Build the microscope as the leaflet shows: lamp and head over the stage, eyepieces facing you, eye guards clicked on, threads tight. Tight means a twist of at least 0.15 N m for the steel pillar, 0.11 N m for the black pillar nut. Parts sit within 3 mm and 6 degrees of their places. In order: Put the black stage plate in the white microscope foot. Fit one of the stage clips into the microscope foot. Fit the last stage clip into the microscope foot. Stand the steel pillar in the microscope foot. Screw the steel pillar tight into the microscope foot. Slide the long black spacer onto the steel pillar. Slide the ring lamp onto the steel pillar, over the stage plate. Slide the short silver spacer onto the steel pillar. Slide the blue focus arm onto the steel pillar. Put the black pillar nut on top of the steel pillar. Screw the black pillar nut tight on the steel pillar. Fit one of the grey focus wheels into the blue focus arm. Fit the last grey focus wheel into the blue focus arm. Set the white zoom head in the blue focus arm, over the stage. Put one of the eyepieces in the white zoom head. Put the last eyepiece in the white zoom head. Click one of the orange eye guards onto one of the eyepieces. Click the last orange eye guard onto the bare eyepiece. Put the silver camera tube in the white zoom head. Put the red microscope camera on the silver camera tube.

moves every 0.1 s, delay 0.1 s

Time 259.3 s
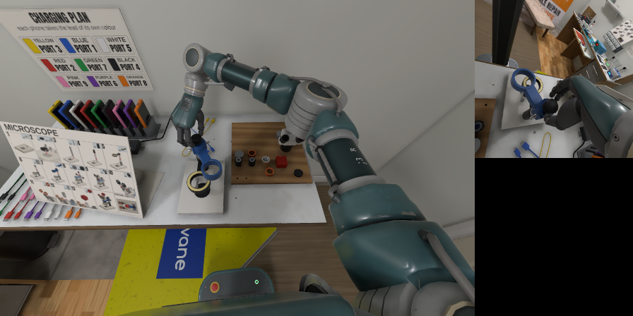C555 R472608348500600499451499413038t515520625i524573625m506573626r490540566l478539560e543561324 E494555

hold
R499501501500503500500t500506500i500496501m500495500
R499501501500507500500
R500502501500515500500t500506500i500495500m500494500
R499502501500525500500t501503499i500498499m500499499
R499502501500539500500t501509498i500496499m500498499r500500499l501500499e545497496
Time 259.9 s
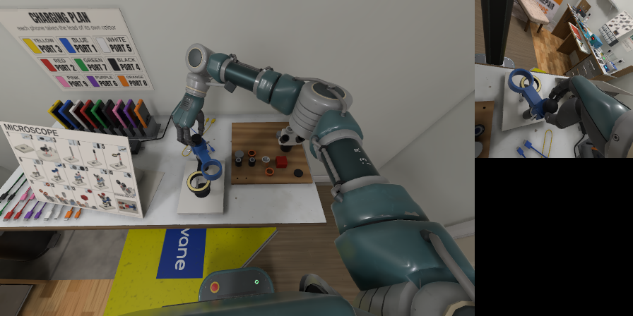C555 R472608348500600500437500423029t514524625i524569626m506567626r490540566l478539560e550562324 E494555

R499502501500549500500t502516496i499494499m500495498r500500497l501500497
R499501501500550500500t503520494i499492498m500493497
R498501500500547500500i499491497r500500497l501500497e538479492
R498501500500544501500t504519494i499489497m500492497r500500497
R498500500500540501500l500500498
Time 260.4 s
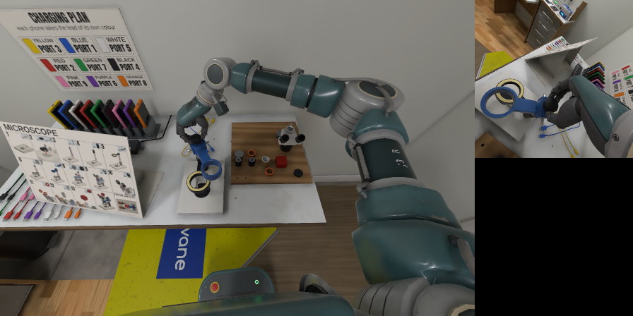C555 R472608348501600500400501497024t513527624i524567625m506566624r490540562l479539556e570553320 E494555

R498500500500538501500r500500497l500500498
R498501500500538500500l500500498e505489498
R498501500500540499500m500493498r500501497l500501498
R498501501501541500500
R498501501501545500500
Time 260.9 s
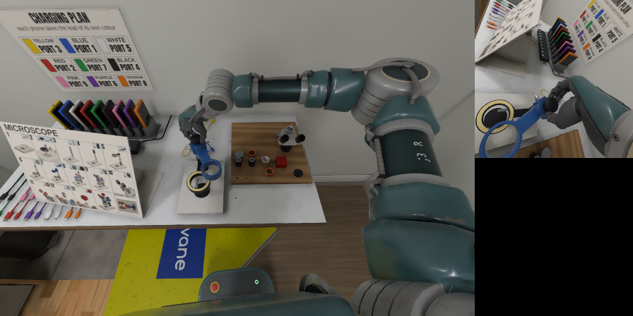C555 R472609348501600499424501565024t513527624i524567625m506565624r490540558l479540553e570549320 E494555

R498501501500550500500r500501499l500501498
R498501501501554499500
R498501501501556499500
R498501502500556499500t505520495r499501499e452501505
R498501502500556499500e452499502
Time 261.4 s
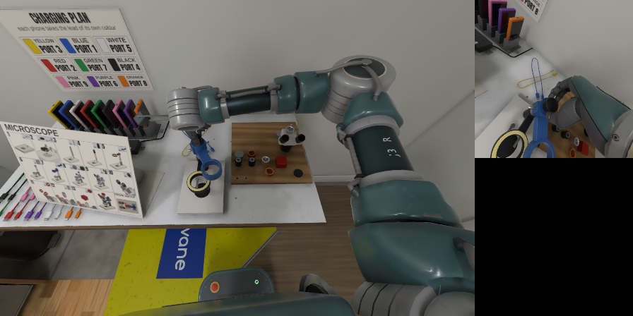C555 R473609348499600499509501600024t513527624i524566625m506565624r490541557l478541551e549550324 E494555

R498501501500556498500e451487499
R498501501500556498500t506518495i498493498m499495498r500501499e452473494
R498501502501557499500t506516496m499496498
R499500502501556499500t506514497i499494499m500497499e468509495
R499501502499546499500m500496499e477503495
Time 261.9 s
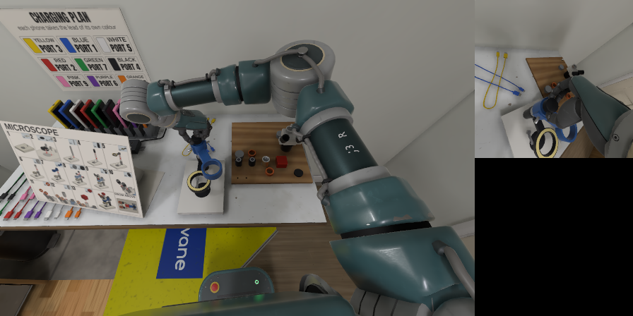C555 R473608348499600500591501542025t514527624i523567625m505565624r490543556l478541551e526547322 E494555

R499501502500534499500t505515496i499492498e485494495
R500501502500520499500t504513497i499493498
R500501503t504512497m500497499
Rt504512497i499494498
Rt504511497
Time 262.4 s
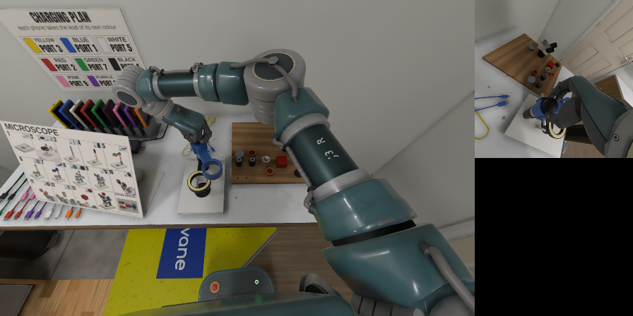C555 R473609348500600499600500501025t514526624i523567625m506565625r490543556l478541551e520547321 E494555

Rt503511498i499495499m500498499
R500501502500498500500t501505500i500498500m500499500
R500501502500495500500t500500501i501500500m500501500
R500501502500487499500t500499500i500501500
R499502502500478499500t500499499i500502500m500502500e513500504
R499502502499465500500t500499499i500503500m500503500e525503506
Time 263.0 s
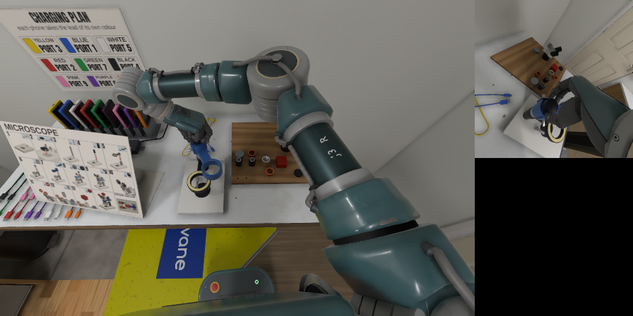C555 R473609348500600500598500520029t514523625i524568625m505566625r490543556l478541551e523546321 E494555

R499502502499453500500t500497499i500504500m500504500
R499501502500447500500t501496500i500504500m500506500r500499504l500499504
R499501501500445500500r500499503l500499503
R499501501500445500500t501499500m501503500r500498506l501498505
R499502501500445500500t500501500l500500503e550489500
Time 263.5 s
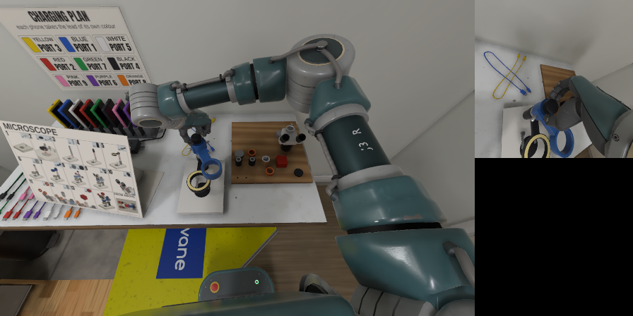C555 R473608348500600499539501592039t515519624i524573625m506573625r490541560l478540554e542541324 E494555

R498502501500445500500l500500503
R498502501499445500500r500500502l500500503e552495494
R498502501499447500500r500500502l500500502
R498501502499450501500r500500502l501500501e542500491
R499502502499454501500r500500502l501500501
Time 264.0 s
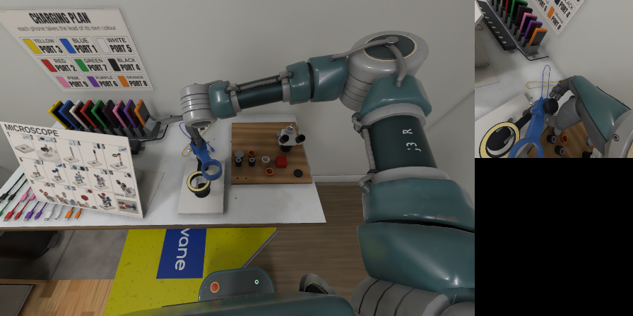C555 R472609348501600499443501582038t515520624i524573625m506574625r490540564l478540558e565541321 E494555

R499501502499460501500r500500502
R498501502499464501500l500499501
R498502502499466501500
R498502502500466501500
R498501502500465501500e504533501
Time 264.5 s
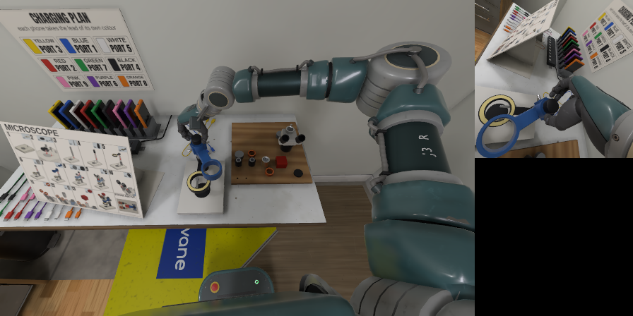C555 R472609348501600499405501533038t515520624i524573625m506574625r490540566l478539560e570543320 E494555

R498502501500464500500e497544502
R499503501499458500500e485545503
R499502501499450500500
R499502500500446500500
R498502500500446500500
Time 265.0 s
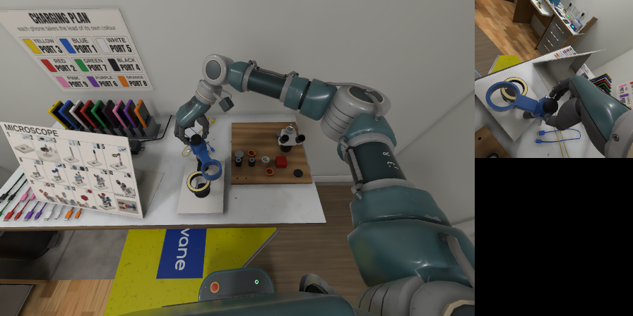C555 R472609348500600499411499455038t515520624i524573625m506574625r490540566l478539560e563562322 E494555

R498502500500456499500e458492505
R498501501500470499500
R500501502501484499500
hold
R499501501
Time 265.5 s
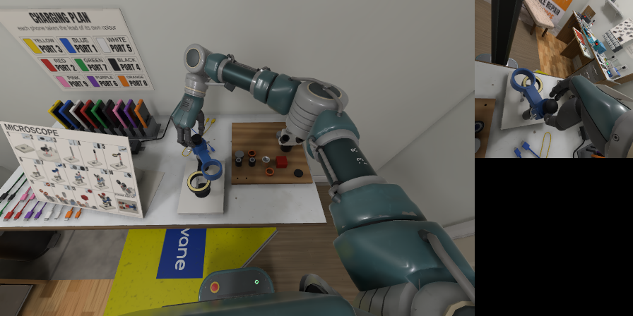C555 R472609348499600499451499413038t515520624i524573625m506574625r490540566l478539560e544562324 E494555

hold
hold
hold
R499502502500503500500t500505500i500495500m500496500
R499502502500507500500
R499502501500515500500t500505500i500495500m500496500
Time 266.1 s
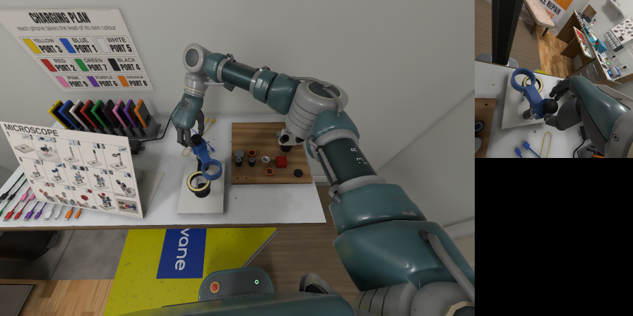C555 R472609348500600500448500415033t515523624i524570625m506572625r490540566l478539560e545562324 E494555

R498502501500525500500t500499500i500496500m500496500
R499502501500539500500t501502499i500499500m499500500e544499496
R500502501500549500500t502510498i499497499m500498499r500500498l501500498
R500501501500550500500t502518496i499494498m500495498r500500497e547489492
R499501501500547501500t503520495i499491498m500493498r500500497l501500497e539478492
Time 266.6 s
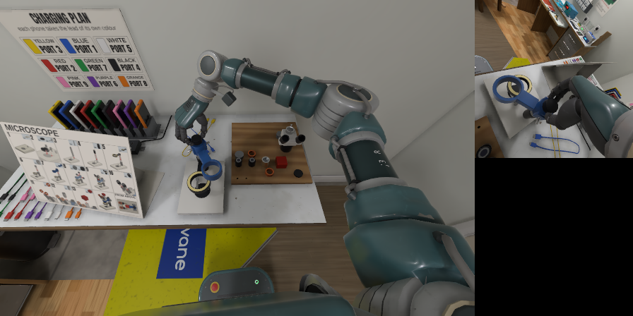C555 R472609348501600500407501464027t514525624i524568625m506568624r490540565l479539559e564560322 E494555

R498501501500543501500t503518495i499490497r500500497
R498501501500539501500t503519495i498488497m500493498r500500497l501500497
R498501501500537501500r500500497
R498501500500537500500r500500497l500500498e508488497
R499502500500539499500t504520494r500501497l500500498
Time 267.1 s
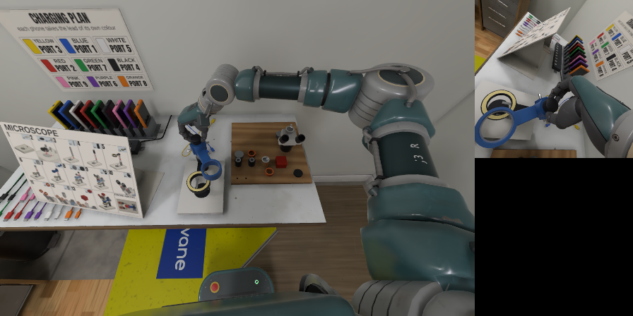C555 R472609348500600499407500538025t513526624i523566625m506565624r490540560l479539555e572549320 E494555

R498501501500541499500
R498501501501545500500i499489497r500501498l500501498
R498501501501550500500
R498501502500554499500
R498501502500555499500r499501499l500501499
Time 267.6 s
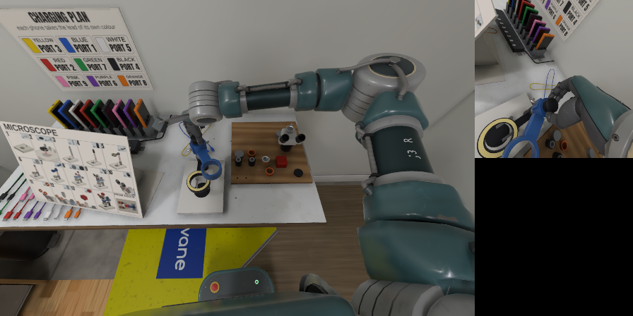C555 R472608348499600499466501594025t513526624i524566625m507566624r490541557l479540552e560549323 E494555

R498501502501556499500e454503506
R499501502501556498500
R499502502500556498500t506520495i498490497m499494498r500502499l500501499
R499502501500557499500
R499501502500557499500
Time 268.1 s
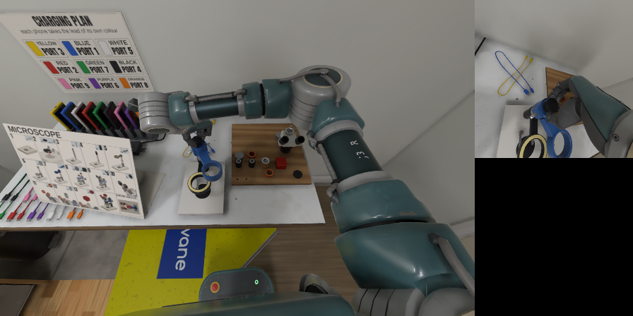C555 R473611348499600499564501577025t513526624i524566625m506565624r490543556l478541551e535558324 E494555

R499501502500556498500t506519495i499491497m500495498
R499501502500548498500t505518495
R499501502499535499500t506517495m500496498e481481494
R500501501499521500500m500494498
Rt509519495i498490498m500493498
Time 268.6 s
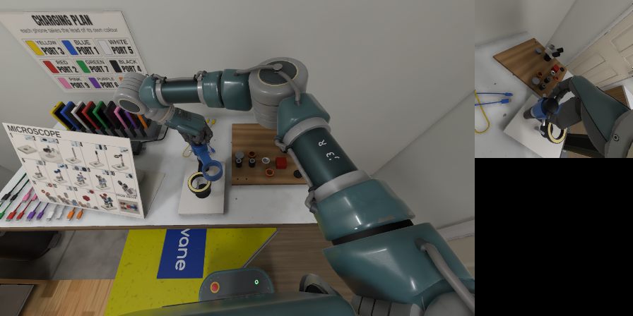C555 R473609348500600500600500505025t511526624i524566625m506566624r490543556l478542550e521547321 E494555

Rt509520495
Rt510520494i498490497
Rt510519495i498491497
R499501502499499499500t505509498i499496499m500497499
R499501502499496499500t499500500i500500501m500501500
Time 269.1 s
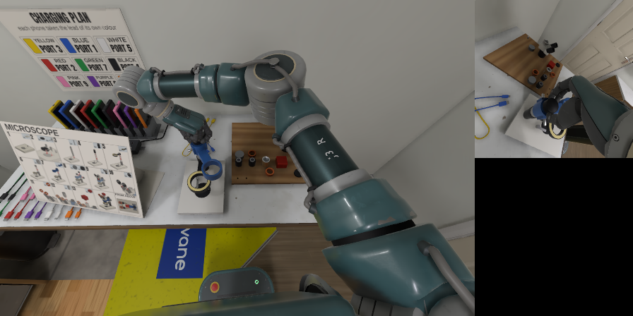C555 R473609348500600500600500502025t511526624i524566625m506566624r490543556l478542550e521547321 E494555

R500501501500489499500t500499500i500501500
R500502501500480500500t500499500i500502500m500502500e515497504
R499502502499468500500t500499500i500503500m500503500e523497505
R499502502499456500500t500498500i500504500m500504500e528482504
R499501501500449500500t502496500i500505500m500504501r500499502l500499501
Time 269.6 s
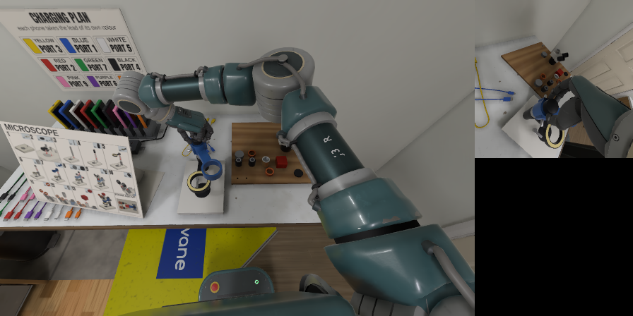C555 R473609348500600499591501540031t511523624i524569626m506569625r490543556l478542550e528543322 E494555

R499501501500447500500t503497500r500498506l501498505
R499501502500447500500t503498500m500502500r500498504l501499504
R499501502500447500500t502500500r500498506l501499506
R498502501499447500500t501501500m500501500r500499505e551492498
R498502501499447500500l500499504
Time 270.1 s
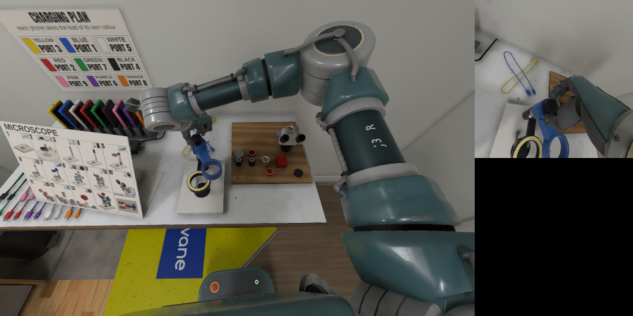C555 R473609348501600499515501599039t515519624i524573626m506573625r490540563l479540557e549537323 E494555

R498501501500447501500r500500502l500500502e551498493
R498502501499448501500
R498501502500455501500
R498501503500467501500
R499501502499480501500e514499496
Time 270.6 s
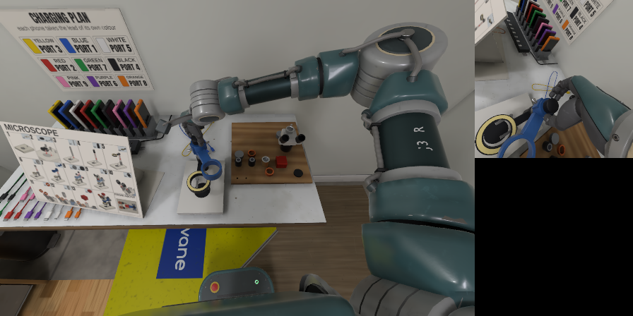C555 R472609348501600500435501576038t515520624i524573626m506573625r490540566l479539559e566538320 E494555

R499501502499492501500
hold
hold
R498502501500503500500t500503500i500496500m500497500
R498502501500508500500t500505500i500494500m500495500
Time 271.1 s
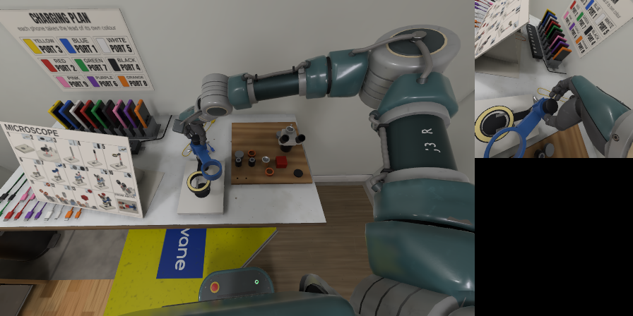C555 R472609348500600499423500563038t515520624i524573626m506573625r490540566l479539559e568538320 E494555

R499503501500516499500i500494500m500495500
R499502501500525500500t501500500i500498500m500499500
R499502501500538500500t501505499i499498499m500499499e480497504
R499502501500549499500t502512497i499494498m500496498r500500497l500500498
R499501501500554499500t502519495i499490497m500492497l501500497e460495505
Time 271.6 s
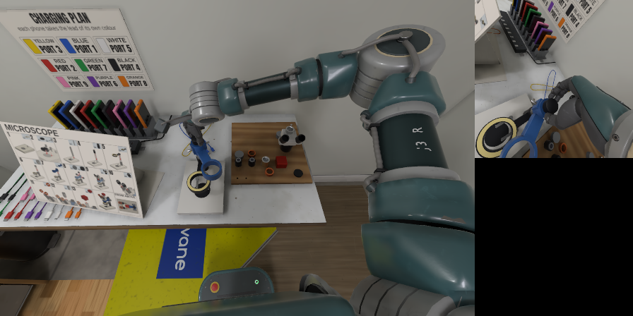C555 R472609348500600499462501592029t515524624i524567625m506568625r490540566l479539559e558538322 E494555

R499501501500554500500r500500497
R499501502501555499500t507518496i498490498m499493498r500500497l501501498
R499501501500553499500t510518496l501500498e458507501
R499501501500542499500t513518496i498492498r500500497l500500498
R499501501500529499500t516518495m500492497l500500498
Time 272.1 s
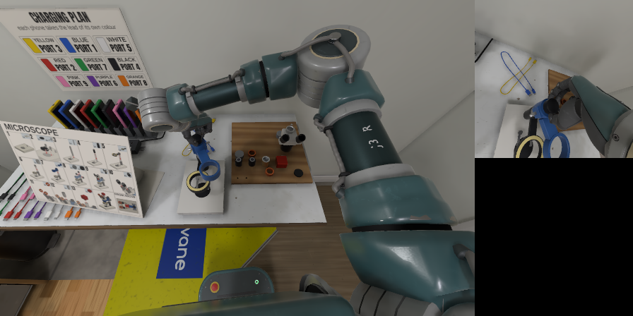C555 R473609348499600500554501584023t504528623i525565625m506566624r490540561l479540555e536541323 E494555

R499501501499516499500t519515497m500494498r500501497l500500498
Rt517510498i498494498m500499500l500501498
Rt515507499i498495498m500501500r500501498l500501498
Rt513504500i498496499m500502501
Rt509503500i499497499r500501499
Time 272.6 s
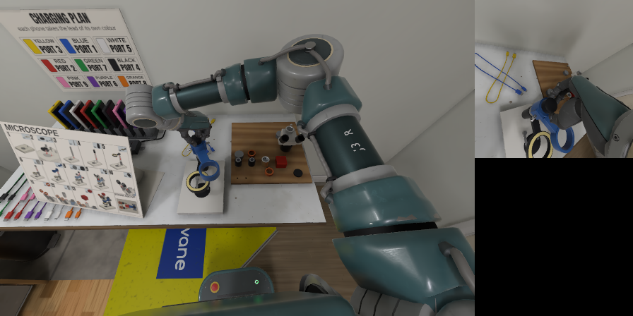C555 R473609348501600499570500572022t507528623i524566625m506563624r490541557l479541552e533542323 E494555

R497501503500496500500t501502500i500499500m500499500r500500501
R498501503500489500500t496502499i501500500m500499499l500500501
R498501503500477500500t496501499i501501500m500500499e520488500
R498501502500466500500t498500499i500502500m500501500
R498501501500460500500t498500499i500502500m500502500
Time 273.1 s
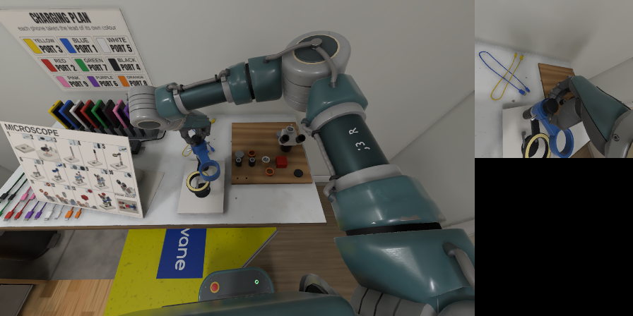C555 R473609348501600499550500586028t508524624i524568625m505565624r490541558l478541553e540539323 E494555

R498501502499461501500t500497500i500505500m500505500r500500501l500499501
R499502501499475500500t505496501m501507501r500498503l501498503e527495499
R499502500500491500500t507496501m501505501r500498503l501498503
R498502500t506499501r500498503l501499503
Rm500501500r500500502
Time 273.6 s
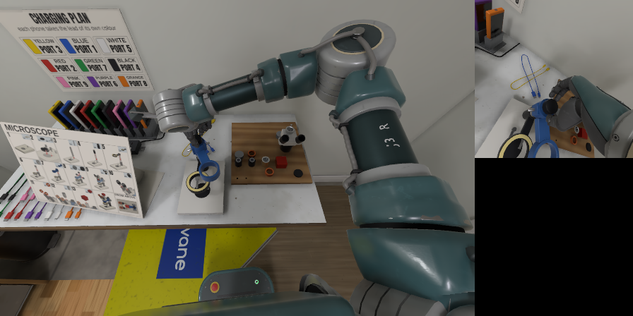C555 R472609348501600499508501600038t511520624i524573625m506572625r491539561l479539555e549538323 E494555

Rt502504500i499497500m500498500r499501505l500501504
Rt501506500i499494500m500496500
R499501501500501500500
Rt500499500i500495500m500496500
R499502501500502500500t500499500i500495500m500496501
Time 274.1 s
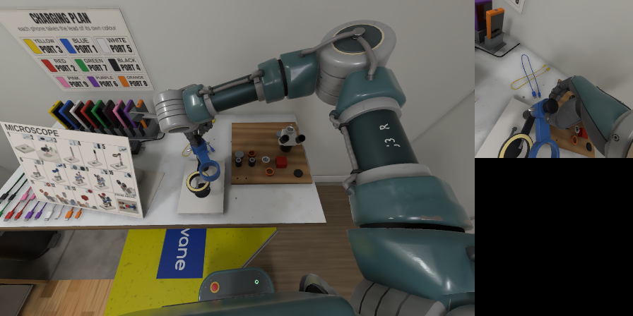C555 R473609348500600499508501600030t515523625i523568626m506569625r490540566l479539560e549538323 E494555

Ri500497500m500496501
R499502501500502500500i500500499m500495500
R499502501500504500500m500494500
R498502500499508500500t500503499i500498499m500498499
R498502500499517500500t502520495i499490498m499492496r500500498l500500498
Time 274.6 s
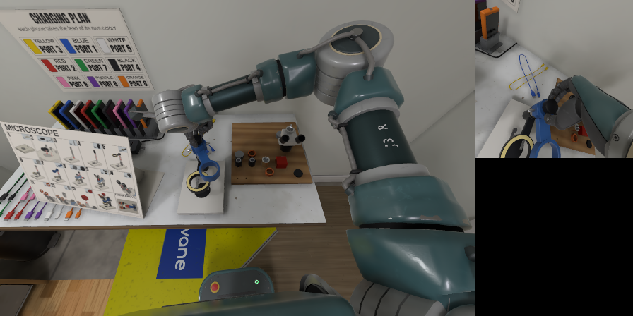C555 R473609348500600500514500599029t514521625i524566625m507564626r490540566l479539560e547538323 E494555

R499502500500525500500t504534488i498483495m499485492r500500497e481501500
R499501500500530499500t507545480i497477492m499477488l501500497
R500501500500532499500t510544480r500500497
R500501500500529499500m497475487r500500497l501501498
R500501500500524500500t515543480i494481492r500500497l501500498
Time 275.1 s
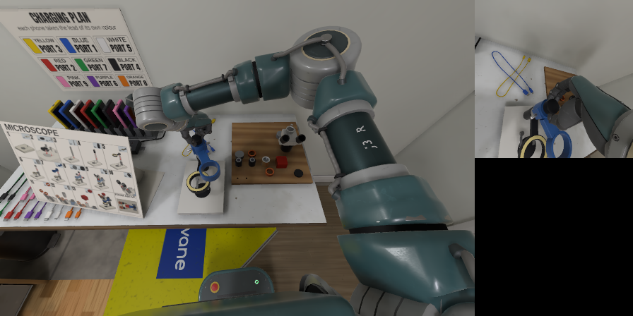C555 R473609348500600500559500581022t506526623i527560625m509565626r490540562l479540557e535541323 E494555

R500501499499515500500t518543480m494474486r500500497l500500498
Rt521542480m493473486l500500498
Rt523542480r500501497l500500498
Rt525542480l500501498
Rt518532489i495485494m500480491
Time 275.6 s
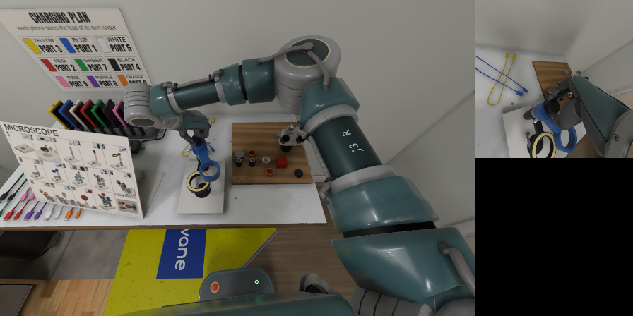C555 R472609348500600500572500570020t503528622i527560625m505565626r490540559l479540554e533543323 E494555

R501502500t507511498i498494498m502493497r500500501l500500501
R501503500t499499500i499500500m502501500
R501504500t500499500i499501500m501502500r500499501e503497500
Rt500498500i499502500m500502500
Rt501498500i499502500m500502500
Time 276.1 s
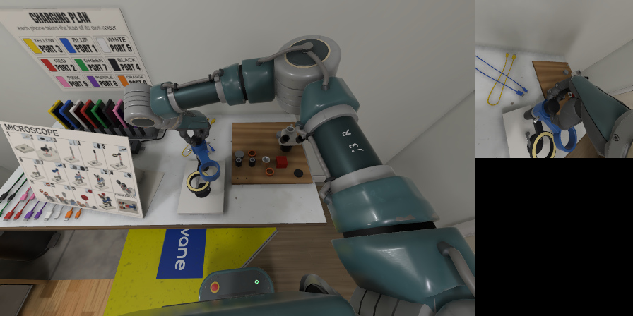C555 R473609348500600500572500569024t502526623i528563625m506567626r490540559l478540554e532542323 E494555

R500501500t503495500i499505500m500505500r500500501l501500501
R499490501t507491501i500512500m500512500r500500502l501499502
R499479502t508488501i497518499m500517499r500499503l500499504
R502476504499497500500t507490501i497513500m500511499r500501504l500499504
R507481506498491501500t505494501i498506500m500504500r500501504l500500503
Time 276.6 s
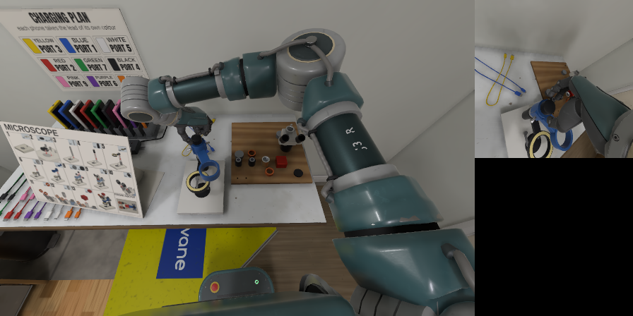C555 R473605348500600499573501569046t509517623i526576625m506579625r490539561l479539556e533540323 E494555

R517493512497481504500t503498501r500501503
R525505518495472506500r500500502e560497500
R531515521495466508500t501501500l501500501e571505496
R533522522495463509500e575515491
R534528521496462511500t501500500i499500500e574523485
